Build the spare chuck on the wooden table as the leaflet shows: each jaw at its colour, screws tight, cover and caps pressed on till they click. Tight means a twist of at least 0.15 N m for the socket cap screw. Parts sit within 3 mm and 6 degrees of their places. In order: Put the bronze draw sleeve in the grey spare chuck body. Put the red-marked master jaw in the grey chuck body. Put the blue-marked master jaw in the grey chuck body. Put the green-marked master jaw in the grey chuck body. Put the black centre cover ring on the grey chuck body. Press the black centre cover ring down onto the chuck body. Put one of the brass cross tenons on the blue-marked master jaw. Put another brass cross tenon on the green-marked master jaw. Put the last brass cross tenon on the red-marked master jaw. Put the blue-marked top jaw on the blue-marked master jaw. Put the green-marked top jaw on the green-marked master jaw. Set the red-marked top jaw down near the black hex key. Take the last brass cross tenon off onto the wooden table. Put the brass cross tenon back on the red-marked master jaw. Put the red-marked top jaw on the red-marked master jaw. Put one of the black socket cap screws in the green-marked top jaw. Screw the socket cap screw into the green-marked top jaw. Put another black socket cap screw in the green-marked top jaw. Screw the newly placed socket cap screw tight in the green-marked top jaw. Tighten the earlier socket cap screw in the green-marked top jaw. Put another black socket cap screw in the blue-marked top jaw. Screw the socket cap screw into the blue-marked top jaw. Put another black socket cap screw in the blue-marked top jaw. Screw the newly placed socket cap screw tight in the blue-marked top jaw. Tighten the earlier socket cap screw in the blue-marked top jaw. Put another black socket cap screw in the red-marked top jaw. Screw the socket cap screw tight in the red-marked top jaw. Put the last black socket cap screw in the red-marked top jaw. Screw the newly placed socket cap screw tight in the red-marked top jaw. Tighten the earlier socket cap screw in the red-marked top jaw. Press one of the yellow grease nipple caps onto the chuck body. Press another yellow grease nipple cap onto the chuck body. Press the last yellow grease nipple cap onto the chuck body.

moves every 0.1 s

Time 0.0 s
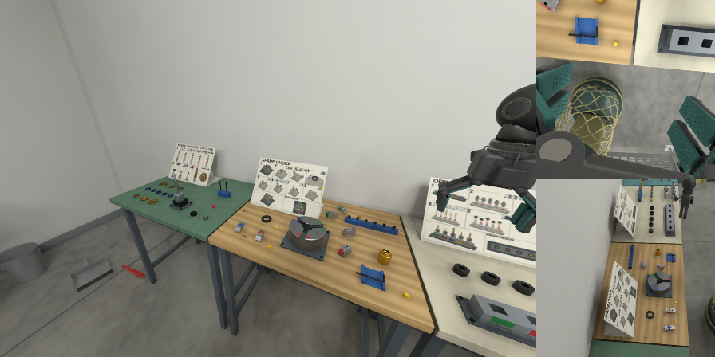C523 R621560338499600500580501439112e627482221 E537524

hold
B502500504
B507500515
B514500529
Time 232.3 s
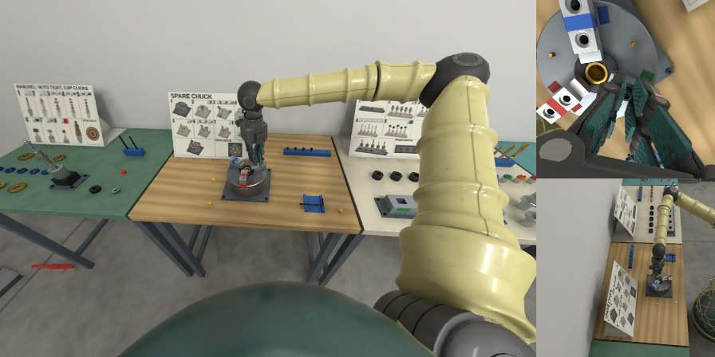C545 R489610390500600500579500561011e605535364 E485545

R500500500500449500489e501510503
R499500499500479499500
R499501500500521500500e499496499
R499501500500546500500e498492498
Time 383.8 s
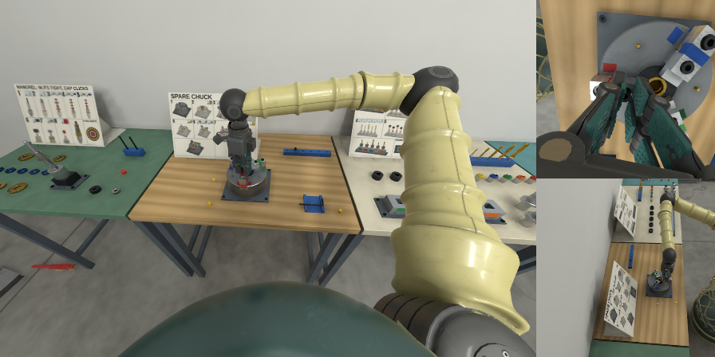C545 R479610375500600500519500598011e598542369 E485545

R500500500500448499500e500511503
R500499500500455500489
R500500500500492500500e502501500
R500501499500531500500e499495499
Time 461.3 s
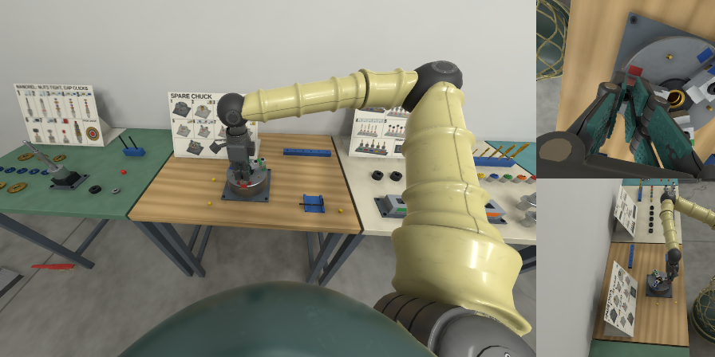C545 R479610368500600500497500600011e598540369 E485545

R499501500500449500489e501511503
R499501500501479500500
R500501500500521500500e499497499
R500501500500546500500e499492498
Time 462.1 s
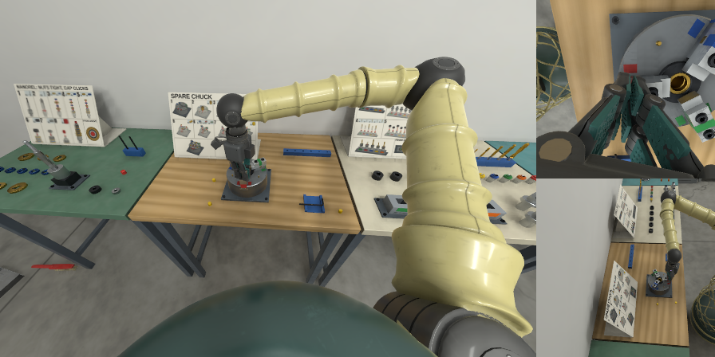C545 R479611368500600500547500588003e597536367 E485545

R500500500500491500505
R500500500500460500500e501511503
R499500500500449500500
R499500500500447500500e501514504
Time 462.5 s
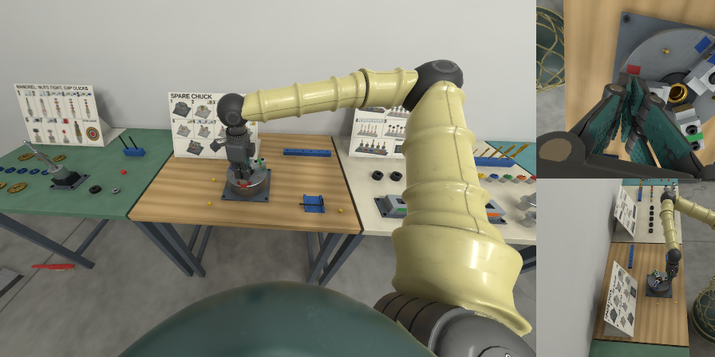C545 R479610368500600500509500600003e597539368 E485545

R500500499500447500500
R500500500500458500495e501509502
R500501500500496500489
R499501500500533500500e499495499
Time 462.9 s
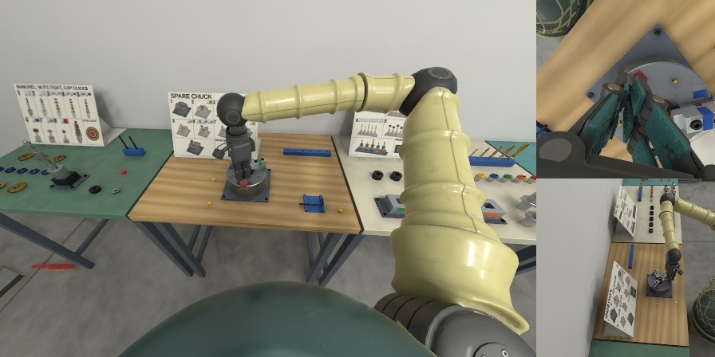C545 R479610368500600500461500592006e598542369 E485545

R499501500500550500500e499492498
R500500499500553500500e499490497
R500500499500552500500
R500500500500549500510e498488497
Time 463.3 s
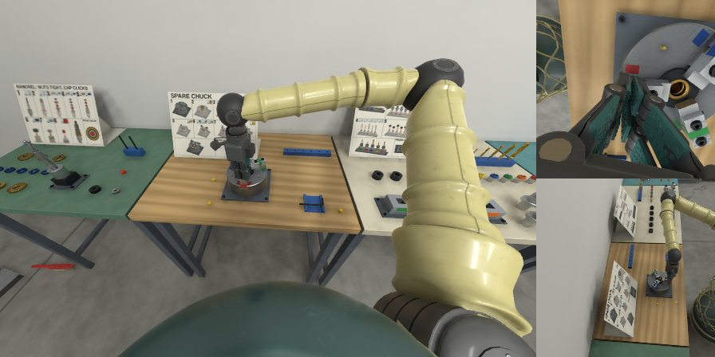C545 R479610368500600500537500593003e597537367 E485545

R500500500500517500505
R500500500500475500500e500507502
R499501500500452500500e501513504
R499501500501448500500e501514504
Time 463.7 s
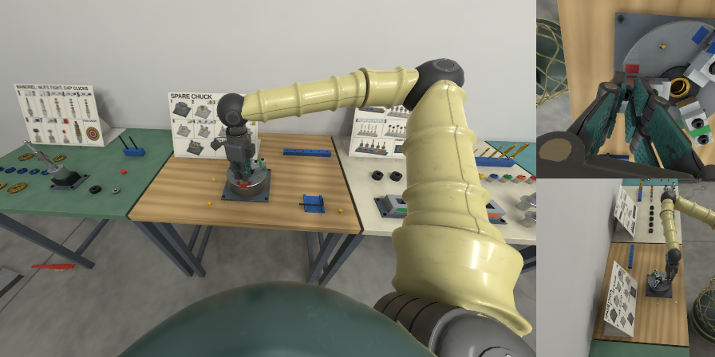C545 R479610368500600500520500598011e598539368 E485545

R500501500501448500500
R500501499500447500500e501510502
R500501500500471500489
R500501501500514500500e499500500
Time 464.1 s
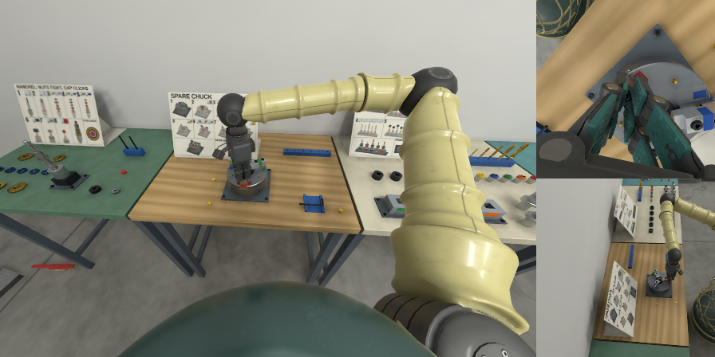C545 R479610368500600500456500590005e598543369 E485545

R499500500500543500500
R499500500500551500500e498488497
R500500500500553500500e499490497
R500500500500553500500e499490497
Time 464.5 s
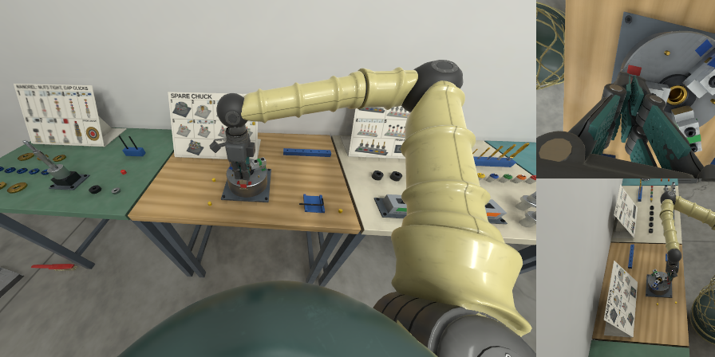C545 R479610368500600500526500597003e598538368 E485545

R500500500500539500510
R500500500500499500505e500500500
R500500500500464500500e501510503
R499501500500450500500
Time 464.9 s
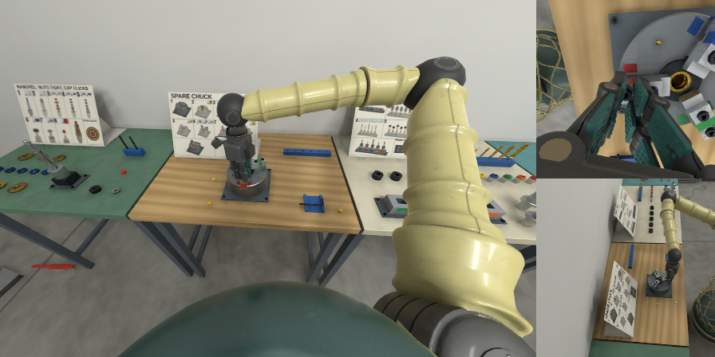C545 R479610368500600500532500595011e598538368 E485545

R499501500500447500500e500513504
R500501499500447499500
R500501500500453500489e500512503
R500501500500488500500
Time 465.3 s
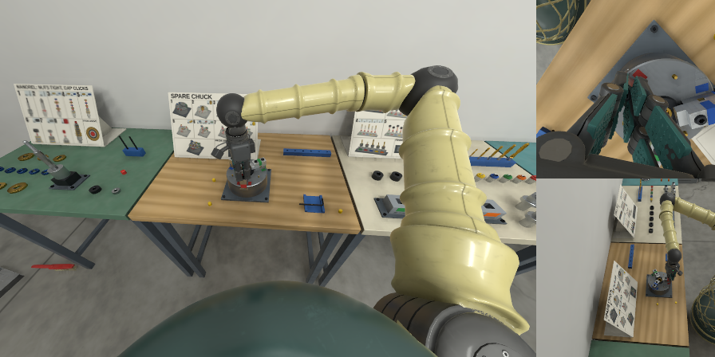C545 R479611368500600500457500590005e598543369 E485545

R500500500500528500500e499496499
R500500500500548500500
R500500500500552500500e499489497
R500500500500552500500
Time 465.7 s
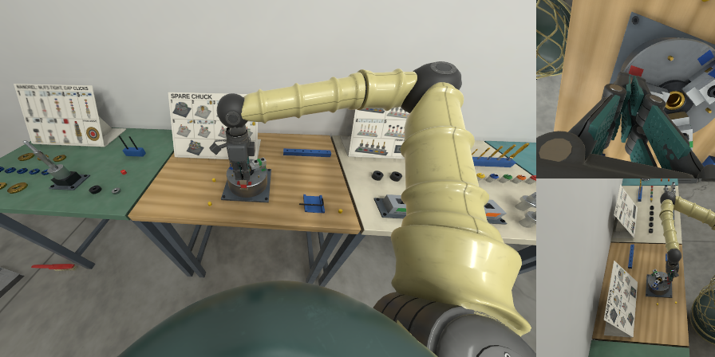C545 R479611368500600500513500599003e598540368 E485545

R500500500500552500510e498489497
R499500500500525500505
R499500500500483500500e500504501
R500501500500456500500e501511503
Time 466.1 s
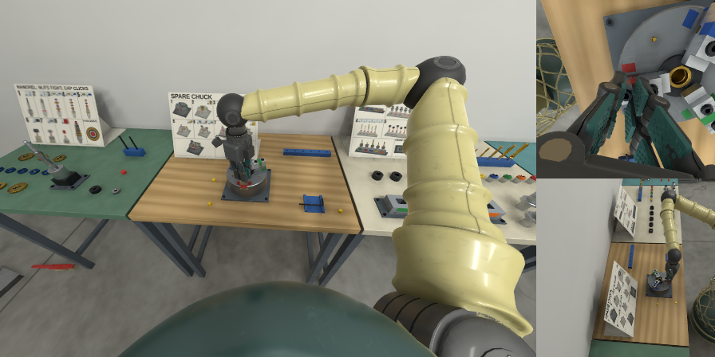C545 R479610368500600500542500591011e597537368 E485545

R500501500501448500500e502512503
R500501500501447500500e501512503
R500501500500447499500e501514504
R499501500500464500489
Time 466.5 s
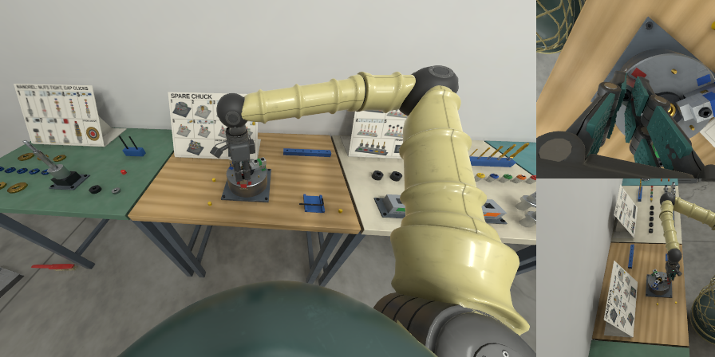C545 R479610368500600500465500594011e598543369 E485545

R500501500500505500500
R500500500500539500500e498492498
R500500500500551500500
R500500500500553500500e499488497
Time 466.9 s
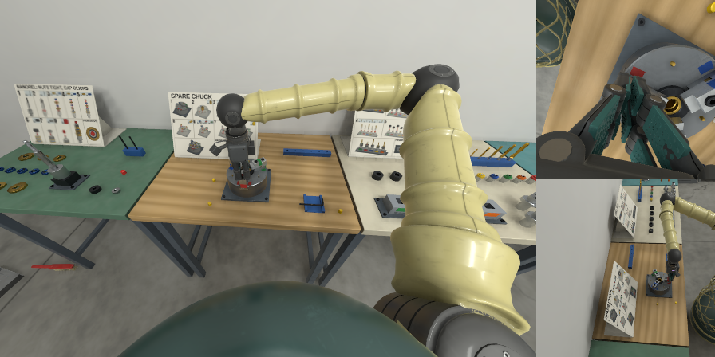C545 R479611368500600500501500600003e598540368 E485545

R500500500500552500500
R500500500500545500510e499490497
R500500500501509500505
R500500500500471500500e501508502
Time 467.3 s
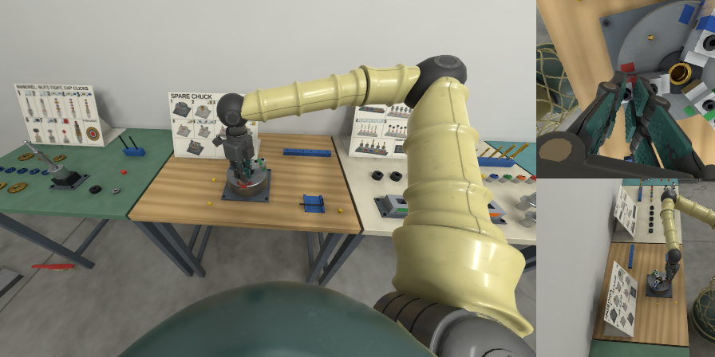C545 R479610368500600500555500583012e597536367 E485545

R499501500500464500500
R499501500500474500500
R500501499500481500500e501507502
R500501499500483500500
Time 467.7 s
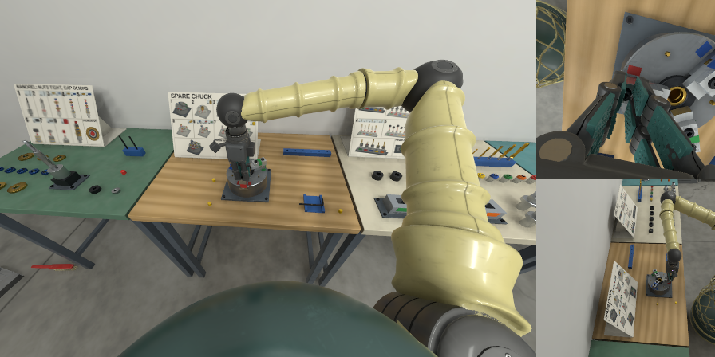C545 R479610368500600500511500599011e598540368 E485545

R500501500500483500500
R499501500500482500500
R499501500500474500500e500507502
R500501500500461500500e501512503
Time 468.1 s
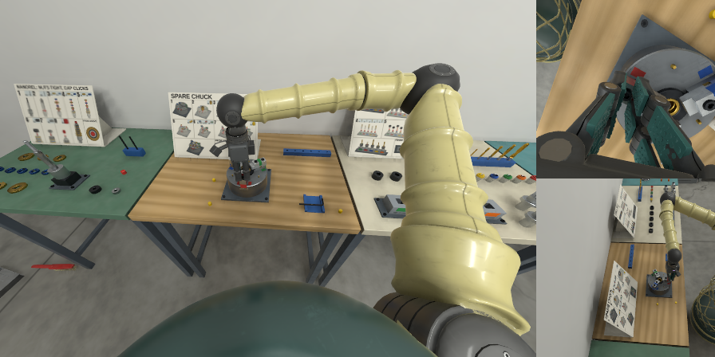C544 R479610368500600500479500598011e598541369 E485545

R500501501500472500489
R500501501500510500500
R499500500500540500500e499492498
R499500500501551500500
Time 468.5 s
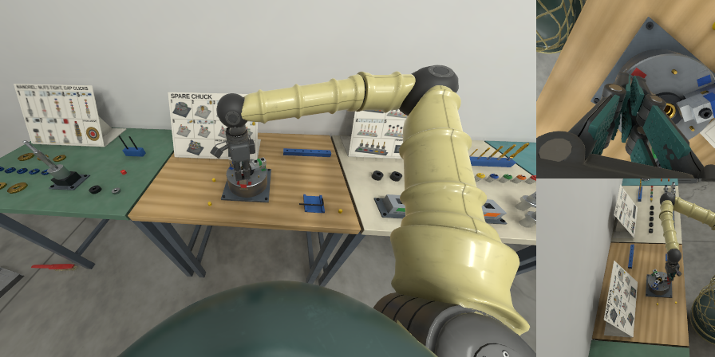C545 R479611368500600500484500599003e598541369 E485545

R500500500500552500500e499489497
R500500500500553500500e500490497
R500500500500548500500
R500500500500528500500
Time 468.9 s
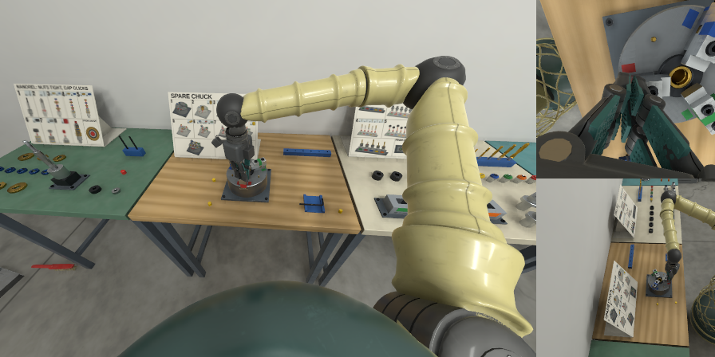C545 R479610368500600500557500582003e597536367 E485545

R500500500501509500500e500500500
hold
hold
R500500500500478500510
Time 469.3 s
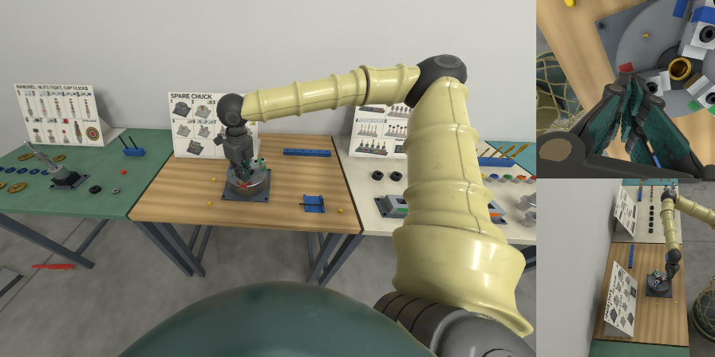C545 R479611368500600500563500578003e597536367 E485545

R500500500500456500505e502508502
R500500500501449500500e502514504
R499501500501448500500
R499501500500448500500e501512503
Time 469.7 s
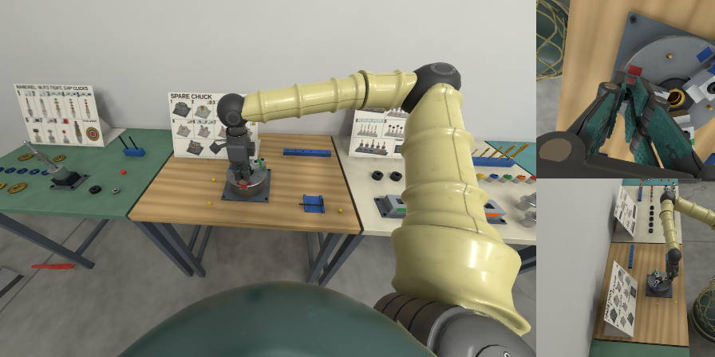C545 R479611368500600500497500600011e598540368 E485545

R499501499500449500489e501513503
R500501500500479500500
R500500500500521500500e499496499
R500500500500546500500e498492498
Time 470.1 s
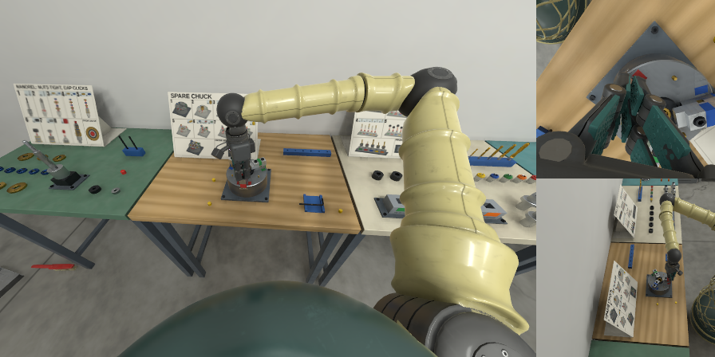C545 R479610368500600500471500596003e598542369 E485545

R500500500500552500500
R500500500500552500500e498488497
R500500500500552500500
R500500500500533500510e499493498
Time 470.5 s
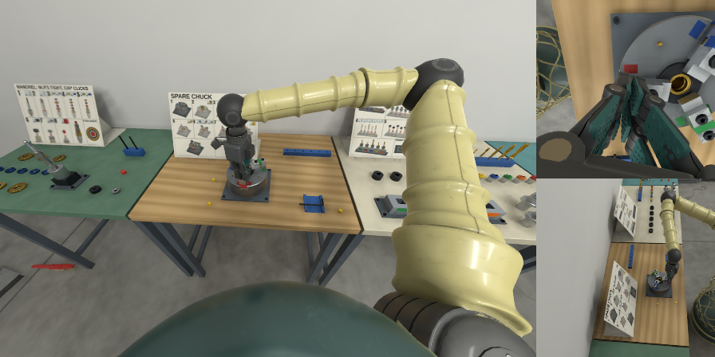C545 R479611368500600499547500588003e597537368 E485545

R500500500501492500505
R500500500500460500500e502511503
R500500500500449500500
R499500500501448500500e501512503
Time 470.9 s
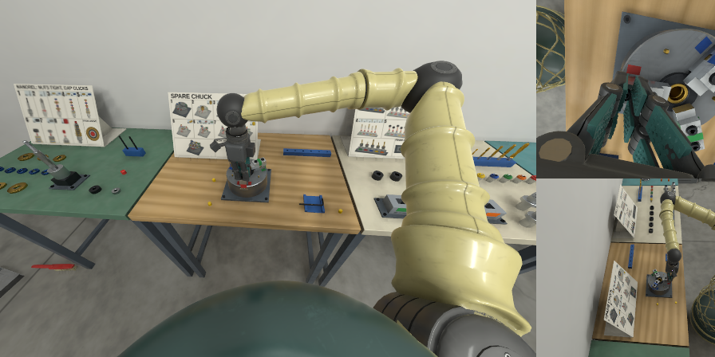C545 R479610368500600499519501598008e598540368 E485545

R499501499501447500500e500515504
R500500500500457500489
R500501501500496500500e501500500
R500500500500534500500e499493498
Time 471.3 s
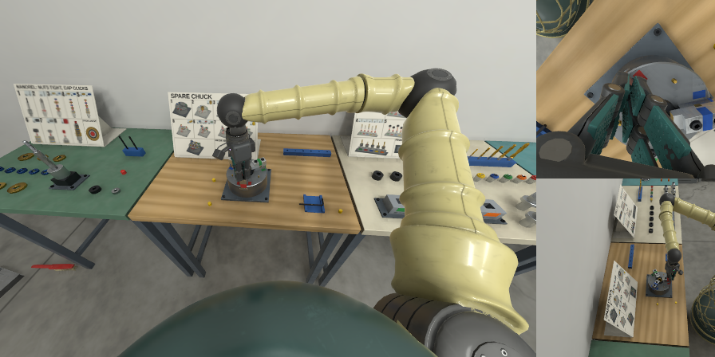C545 R479611368500600500461500592004e598543369 E485545

R499500499500550500500e499491498
R500500499500552500500
R500500500500552500500e499488497
R500500500500550500510
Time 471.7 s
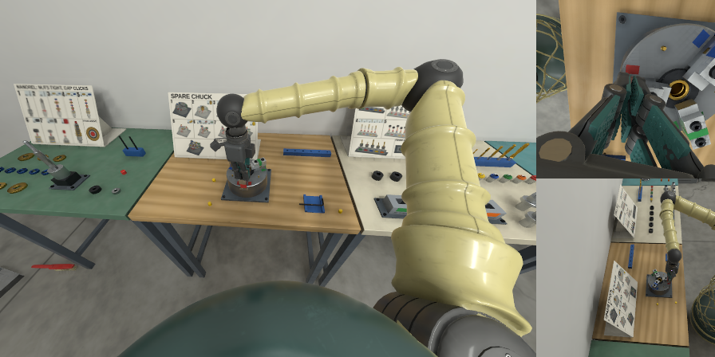C545 R479611368500600500536500593003e597538368 E485545

R500500500500517500505e500497499
R500500500500475500500
R500501500500453500500e502512503
R499500500501448500500e501514504
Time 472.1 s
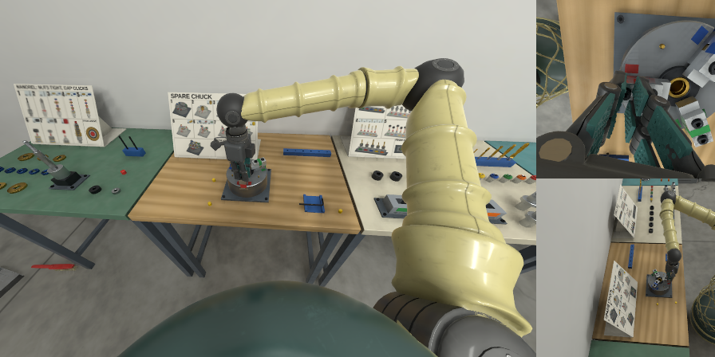C545 R479610368500600500520500598011e598539368 E485545

R500500499501448500500
R499500499500448500500e501511503
R500501500500471500489
R500501501500513500500
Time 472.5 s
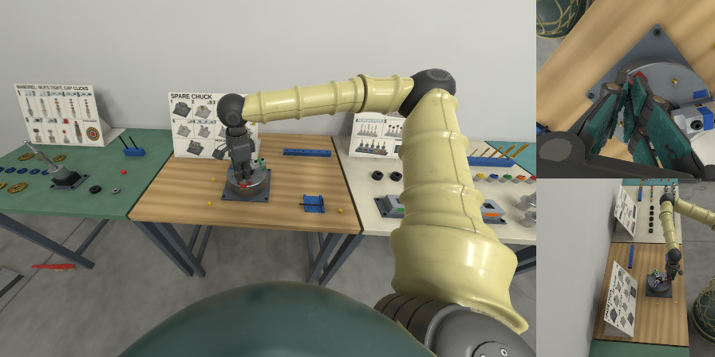C545 R479610368500600500456500590005e598544369 E485545

R500500500500542500500e498492498
R500500500500552500500
R500500500500553500500e498488497
R500500500500552500500e498489497
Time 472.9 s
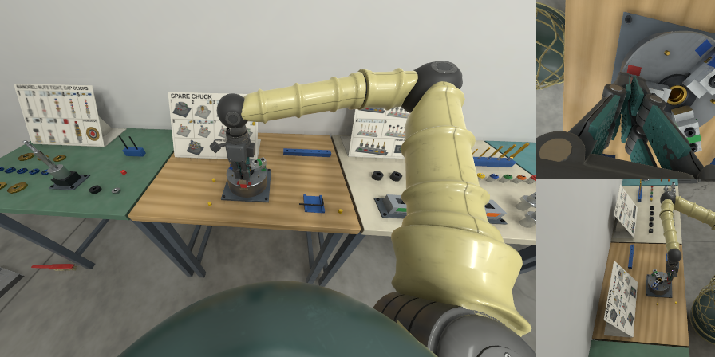C545 R479611368500600500515500599003e598539368 E485545

R500500500500539500510
R500500500500500500505e500500500
R500500499500465500500e501510503
R499500500500450500500
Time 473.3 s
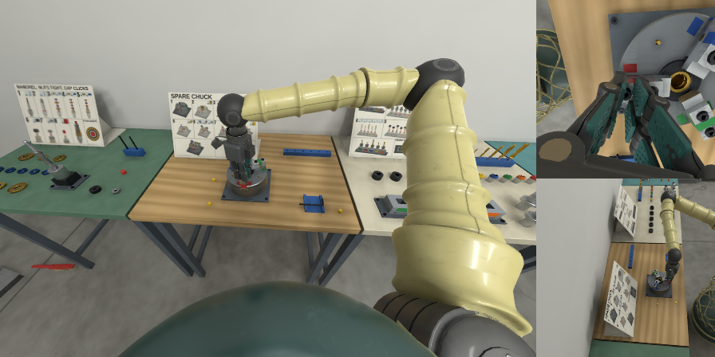C545 R479610368500600500532500595011e598539368 E485545

R499501500500447499500e500512504
R499501499500447499500
R500500500500453500489e502510502
R501500501500488500500
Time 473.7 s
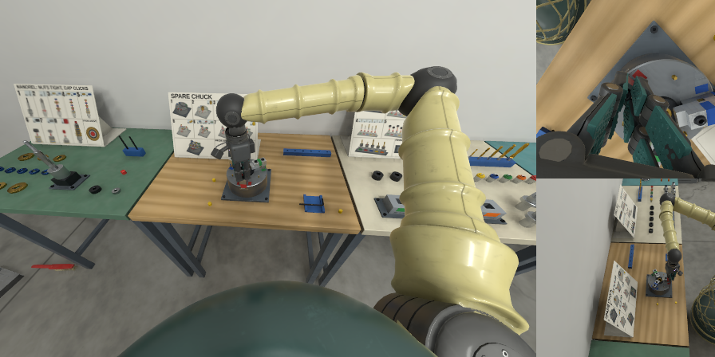C545 R479610368500600500464500593008e598543369 E485545

R500500500500528500500e500496499
R500500500500548500500e500493498
R500500500500553500500
R500500500500543500500e499490497
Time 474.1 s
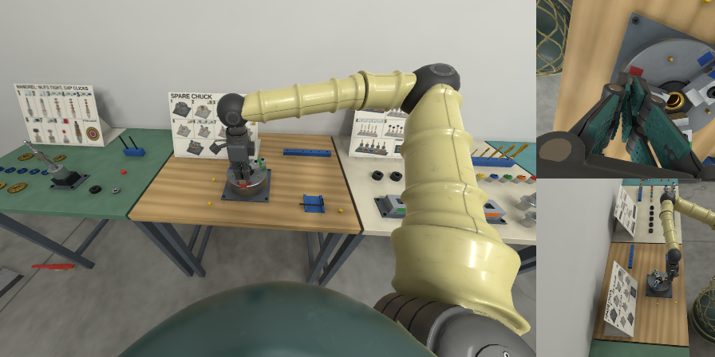C545 R479610368500600500503500600004e598540368 E485545

R500500500500491500500e500504501
hold
hold
hold
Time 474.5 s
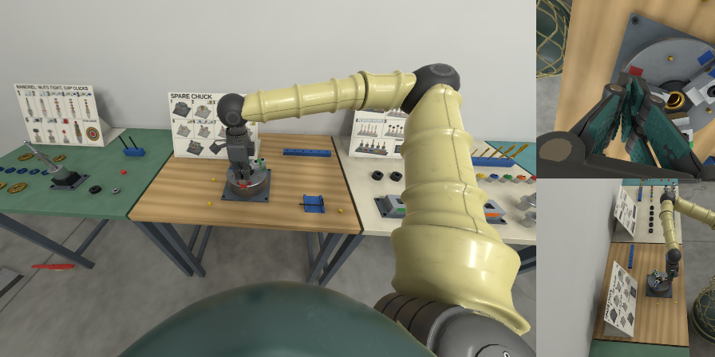C545 R479611368500600499504501600003e598541368 E485545

hold
R500500500500487500510
R500500500501473500505e500505501
R500500500501468500500
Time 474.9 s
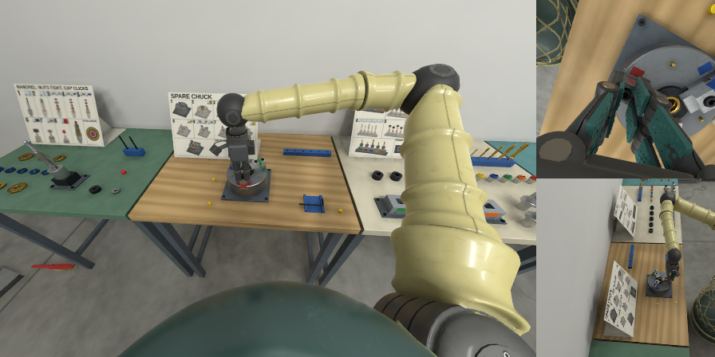C545 R479610368500600500484500599014e598541369 E485545

R500501500500472500486e500507502
R500501500500496500500
R500501500500523500500e499496499
R500500500500535500500
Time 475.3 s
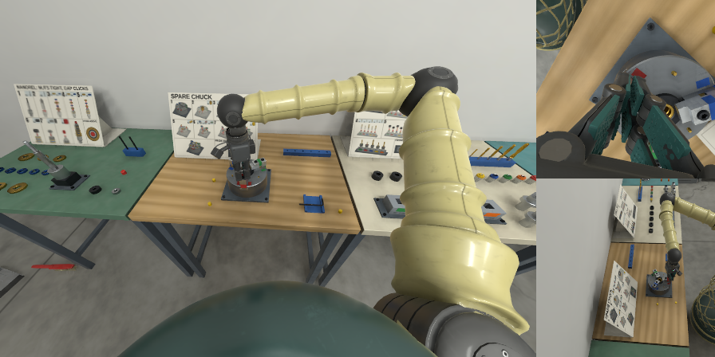C545 R479611368500600500477500597003e598542369 E485545

R500500500500537500500e499493498
R500500499500537500500
R500500499500536500500e499493498
R500500499500528500500
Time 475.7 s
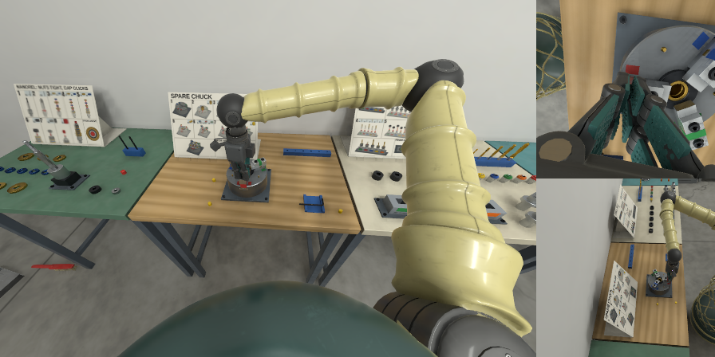C545 R479610368500600500530500595005e598538368 E485545

R500500500500496500500
hold
hold
hold
hold
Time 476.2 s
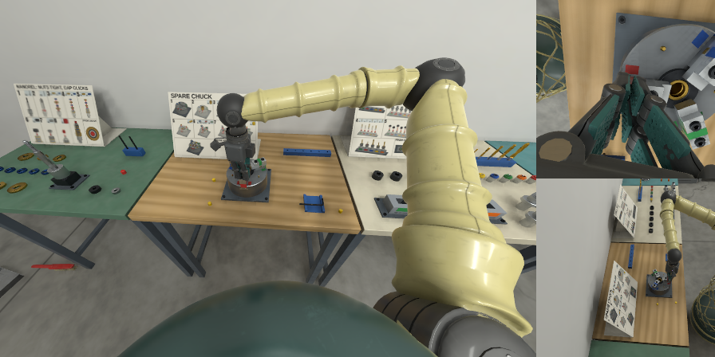C545 R479610368500600500526500596004e598538368 E485545

R500499500500488500510e500503501
R500498500500478499508
R500499499500485499500e499505502
R499500499500495500500
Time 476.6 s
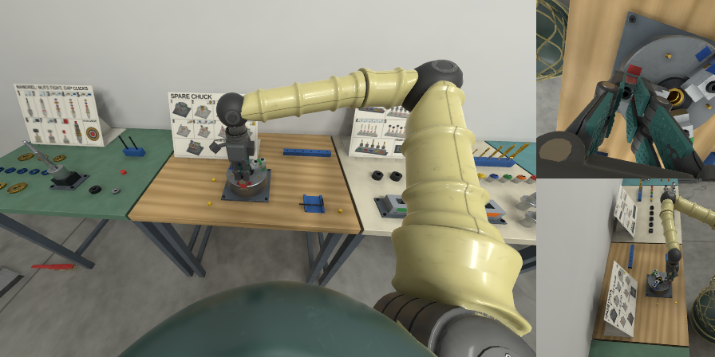C545 R479610368500600500506500600014e597539368 E485545

R499497500500498500500
R500492502500497500500
R500492505500489500500
R500494510500480500500
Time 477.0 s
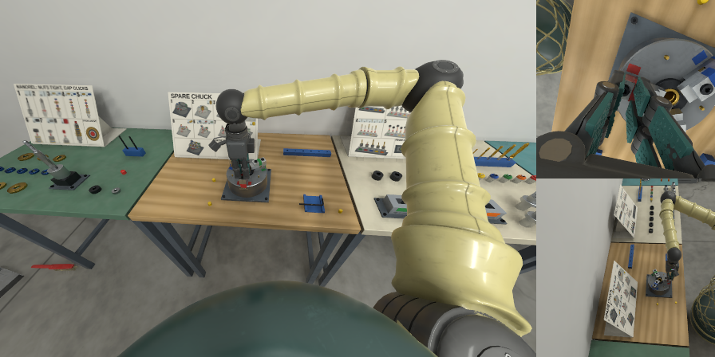C545 R479608368500600500501500600014e598539368 E485545

R501497514500474500500e501508502
R501500514500472500500e502512503
R501505511500478500500e501509502
R500507506500487500500e500507502
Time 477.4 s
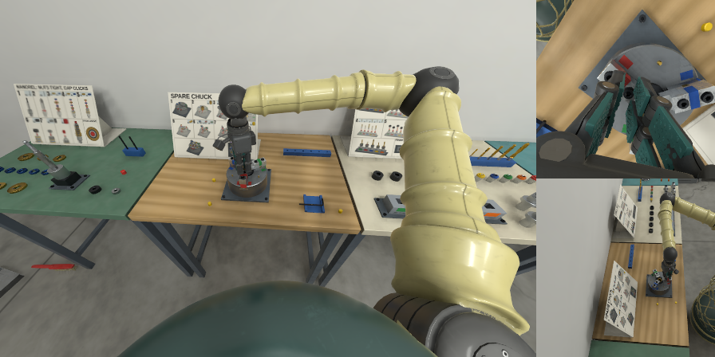C545 R479608374500600500461500592014e598543369 E485545

R500507502500494500500
R500506501
hold
hold
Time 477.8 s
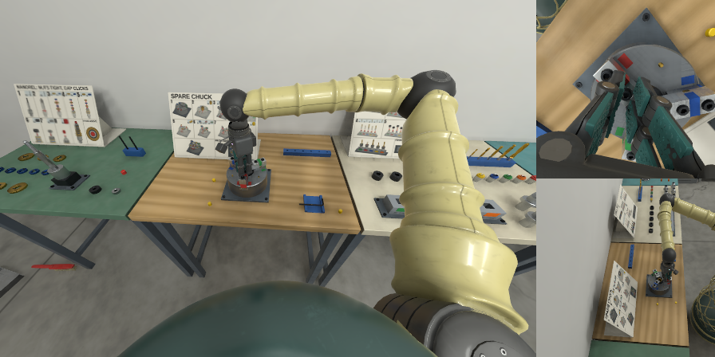C545 R479610375500600499456500590014e599544369 E485545

R499501499501521500486e499496499
R499501499500542500500e498492498
R499501500500550500500e498490498
R500500500500551500500e497491498
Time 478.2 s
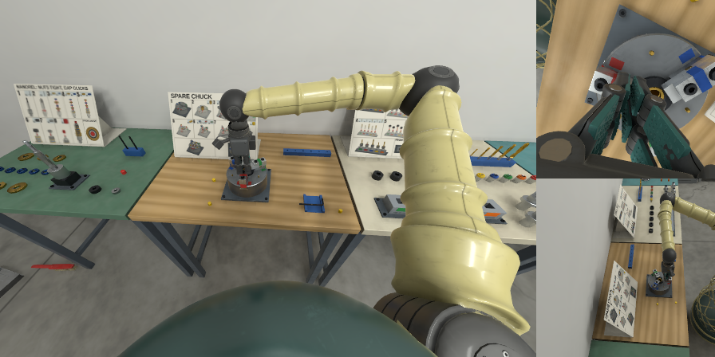C545 R479611375500600500504500600003e598541369 E485545

R500500500500551500500
R500500500500543500505e498490497
R500500500500507500500
R500500500500468500500e501508502
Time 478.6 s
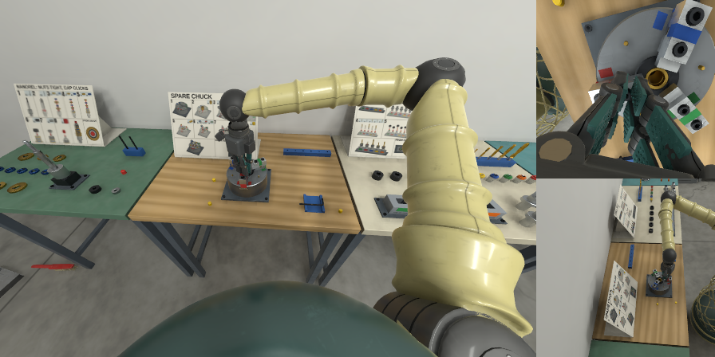C545 R479610375500600500556500583008e598538368 E485545

R500501500500451500500e501511503
R500501500500448500500e501511503
R500500500500447500500e501512503
R500500500500449500489e500512503
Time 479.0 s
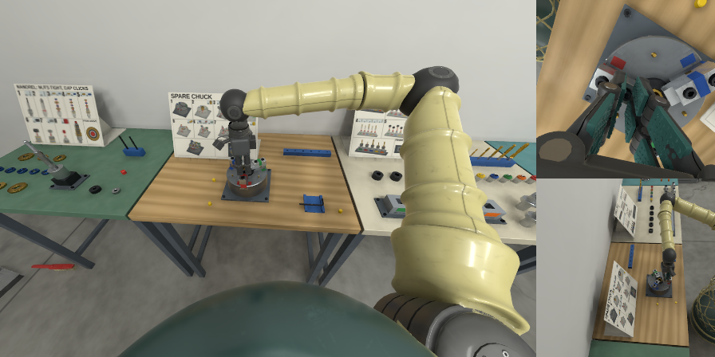C545 R479610375500600500477500597011e598543369 E485545

R500501500501480500500
R499500500501522500500e499495499
R499500500500546500500e499491498
R499500500500552500500e498490498
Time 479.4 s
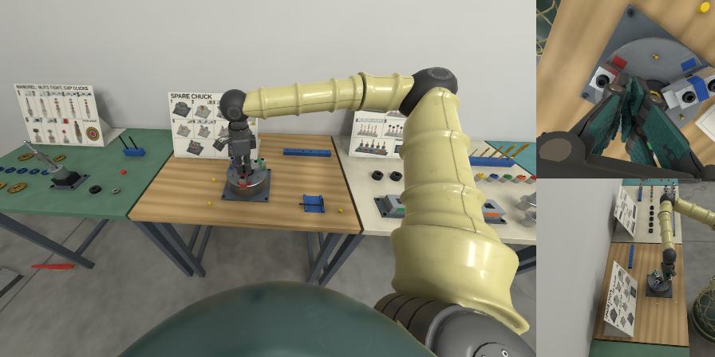C545 R479611375500600500490500600003e598542369 E485545

R500500500500552500500
R500500500500552500500e499489497
R500500500500539500510
R500500500500511500505
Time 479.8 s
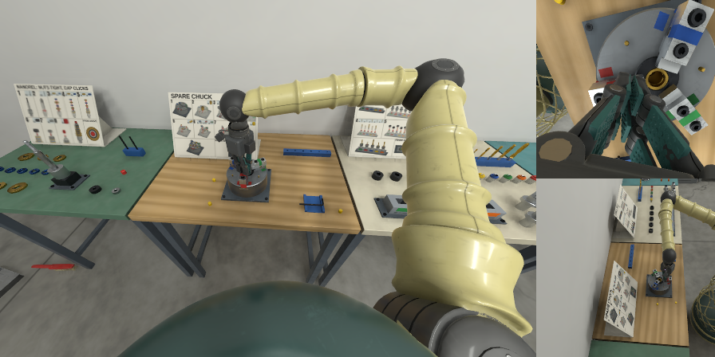C545 R480611375500600500558500582003e598538368 E485545

R499500500500491500500
R499500499500484500500e501506502
R500500499500483500500
R500501500500482500500
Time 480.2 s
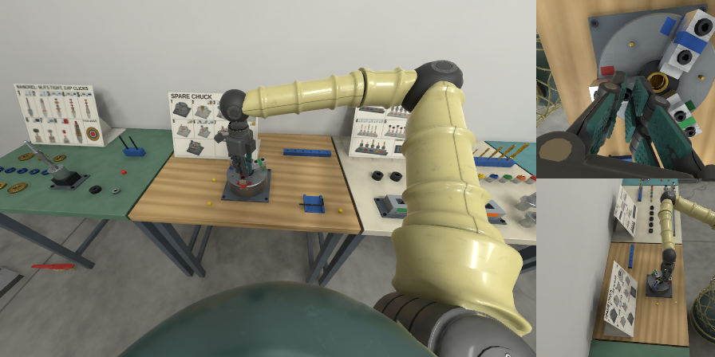C545 R479611375500600499542500591011e598539368 E485545

R500500500501480500500
R499500500501468500500e501509502
R499500500500455500500
R500501500500450500500e501512503
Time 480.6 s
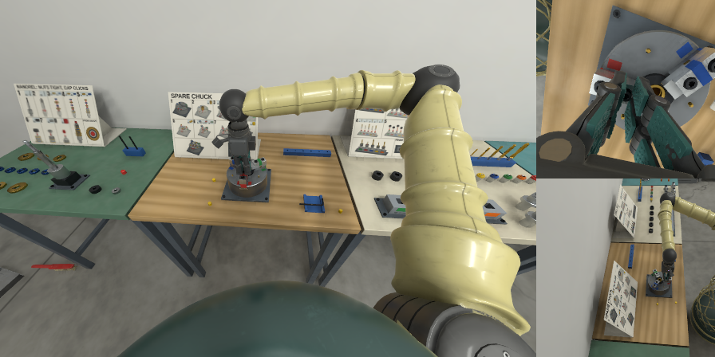C545 R479610375500600500495500600011e598541369 E485545

R500501500500451500489
R500500500500483500500e500505501
R500500500500525500500
R500500500500547500500e499492498
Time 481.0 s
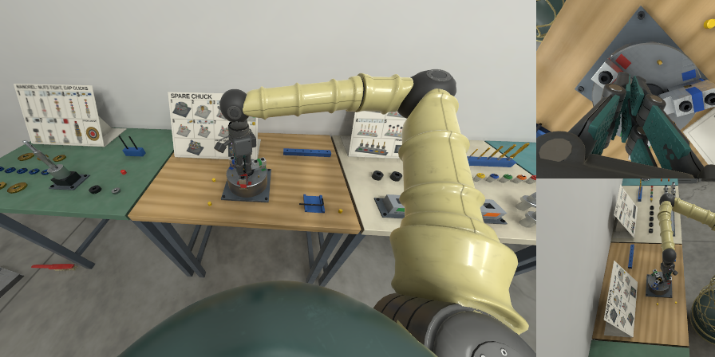C545 R479610375500600500473500596003e598543369 E485545

R500500500500552500500
R500500500500552500500e498489497
R499500500500552500500e497491498
R499500500500528500510
